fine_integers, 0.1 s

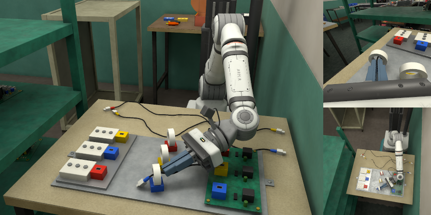R 762 -51 55, 56 -75 -35, -80 -60 0, 3. Base. Camera 1337 72 519, -87 -21 -45, -23 97 0
76183,-5101,5458,19901,-10021,13898,272,0,0,0

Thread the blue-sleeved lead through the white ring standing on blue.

76230,-5382,5317,19935,-10145,13713,0,-6,-2,3
